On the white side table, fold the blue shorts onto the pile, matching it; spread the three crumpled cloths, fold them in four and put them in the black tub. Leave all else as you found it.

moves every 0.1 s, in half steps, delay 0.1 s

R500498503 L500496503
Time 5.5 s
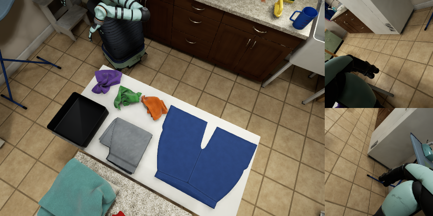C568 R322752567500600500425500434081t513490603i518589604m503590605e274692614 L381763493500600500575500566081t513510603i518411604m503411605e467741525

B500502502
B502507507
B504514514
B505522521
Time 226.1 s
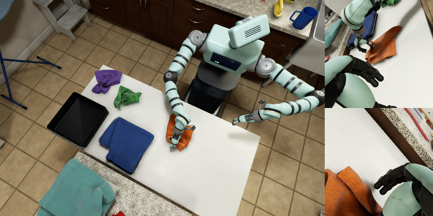C568 R525791308500600500456501410049t512506604i518569606m503568605e515749401 L616758332500600500599500515045t512489604i518432605m504433605e708722357

R497468502497500502500
R498468501496500501500t500502500
R498470501496498501500
R496472505497496502500
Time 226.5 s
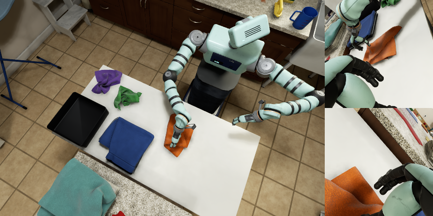C568 R524784307499600498457497410046t513510604i518568606m503568605e514747402 L616758332500600500599500515045t512489604i518432605m504433605e708722357

R495472511498492501500
R495472516500490500500
R493474525502488499500
R489474533502488499500
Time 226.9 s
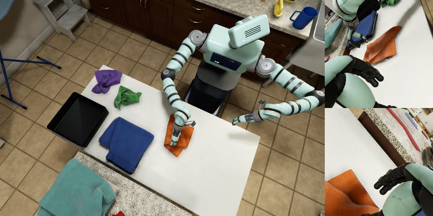C568 R523779310499600497463497407045t513510604i518568606m503568605e510746404 L616758332500600500599500515045t512489604i518432605m504433605e708722357

R488472541502486499500
R487472547502486499500
R486472552502488499500
R485472558502488499500
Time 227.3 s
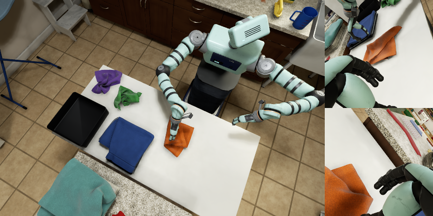C568 R520774319499600498473498404045t513510604i518568606m503568605e501745412 L616758332500600500599500515045t512489604i518432605m504433605e708722357

R482472565502488499500
R482472570502488499500
R481472576503488500500
R480472578504488499500
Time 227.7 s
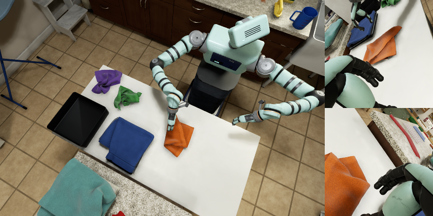C568 R516768334499600498482498402045t513510604i518568606m503568605e491743424 L616758332500600500599500515045t512489604i518432605m504433605e708722357

R480470581503486498500
R480472578503488498500
R488482551502494499500
hold
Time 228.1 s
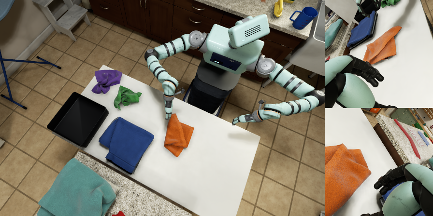C568 R513763349500600499489499401045t513510604i518568606m503568605e484740437 L616757332500600500599500515045t512489604i518432605m504433605e708722357

R500498503
hold
B501500500
B508501499
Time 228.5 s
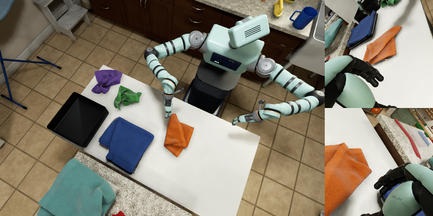C568 R513763349500600500489500401045t513510604i518568606m503568605e484740437 L616758332500600500599500515045t512489604i518432605m504433605e708722357

B521504498
B530505498
B529505498
B519503499
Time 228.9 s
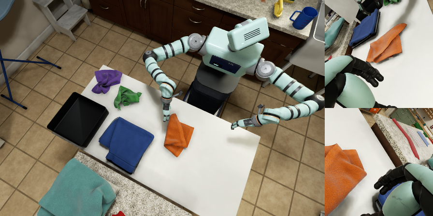C568 R508764338500600500489500401045t513510604i518568606m503568605e481740427 L612759321500600500599500515045t512489604i518432605m504433605e704722346

hold
hold
hold
hold
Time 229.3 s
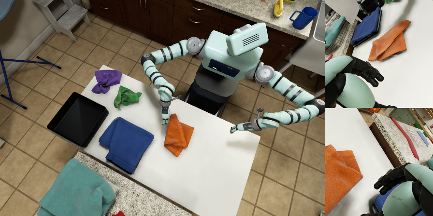C568 R509762339500600499489499401045t513510604i518568606m503568605e480739426 L612757322500600499599500515045t512489604i518432605m504433605e704721345

hold
hold
hold
hold
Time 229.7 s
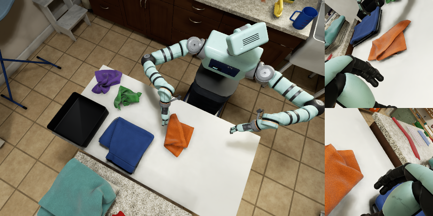C568 R508764337500600500489500401045t513510604i518568606m503568605e480740425 L611758319500600500599500515045t512489604i518432605m504433605e704722344

hold
hold
R509510509500494500500t500505500i500495499m500495500 L464512509500508500500t500499500i500501500
R518520519500488500500 L430524519501514502500t501489499i500507499m500504499
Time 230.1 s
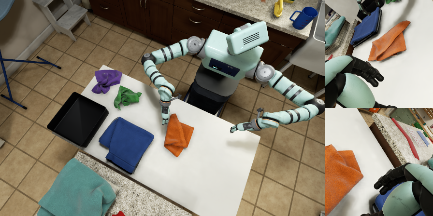C568 R509764338500600500491500400044t513511604i518568606m503568605e480740426 L609759321500600500599500513044t512489604i518432605m504433605e702723342

R519522523497488500500t500505500i500495500 L418526523501518502500t500498500i500502500m500502500
R520522525497488500500t500504500i500496500m500496500 L422524525500518503500t501490499i500507500m500504500
R522522524500486500500t500508499i500495500m500498500 L426524524498518501500t500502500i500499500m500500501
R521520522500486500500t500501500i500498500 L429524522500516503500
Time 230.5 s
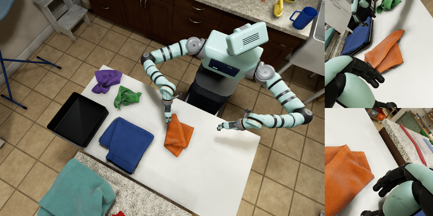C568 R514770343500600498500498400032t513517604i518561605m504562605e479744430 L591765325500600500600500499032t513482604i518438605m504436605e687731333

R520520520499486498500t500507499i500495499m500498500 L432526519500516503500
R518522519499486498500t500498500i500501500m500499500 L437526519500518503500
R518522519499486498500 L438526517500518503500
R517522517500486500500t500497501 L442526515500518503500
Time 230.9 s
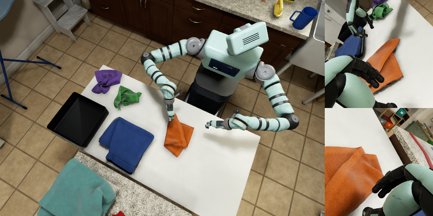C568 R518775347501600498511497401029t513519604i518560605m504561605e478747434 L577771329498600501599502486038t513485604i518435605m504435606e672738328

R516520515498488501500 L446526514500516503500
R516520515497488500500 L451528514500516503500
R516522515499488498500 L452526512500516503500
R514520512500488500500 L453526510498514501500
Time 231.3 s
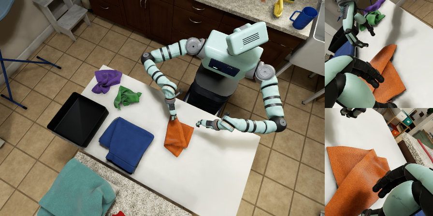C568 R521780350501600496520496402031t513518605i518561605m504561605e478751436 L565778332497600501596503473038t513485604i518435605m504435606e660744327

R515520511500490500500 L451526508498512501500
R517522513499492498500 L454528508498512501500
R514520512497492500500 L457528509500512500500
R513520511497492500500 L460526507501512502500
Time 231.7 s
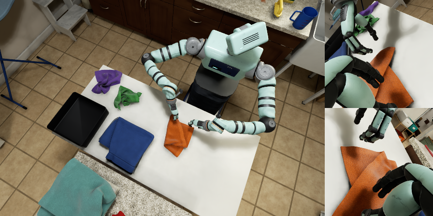C568 R524786352501600495527495404031t513518605i518561605m504561605e478754438 L554785333498600502593503464038t513485604i518435605m504435606e649749328

R511520509500492500500 L469526505500512503500
R509520506500492500500 L481526504498510501500
R505520504 L491524501498506501500
R504520502500498500500 L498522501498504501500
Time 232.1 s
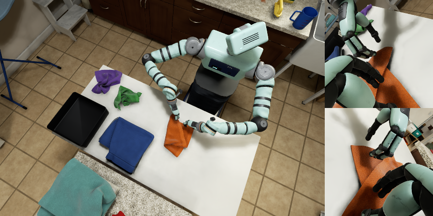C568 R525791353502600495532495405031t513518605i518561605m504561605e479757440 L549791334497600502590503457038t513485604i518435605m504435606e643753329

R504520502500498500500 L502520503
R501520502 L504520502500500500500
R501520502 L503520500
R501520502 L503520500
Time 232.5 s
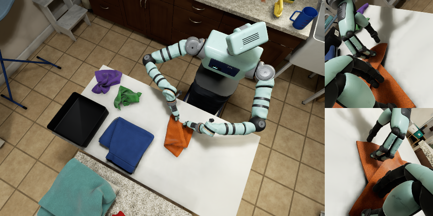C568 R525797353502600495533495406031t513518605i518561605m504561605e480760441 L549797334497600501590503456038t513485604i518435605m504435606e642756330

R501520502 L501520502
R503520500 L501518502
R503510500 L503510500
Rm500501501
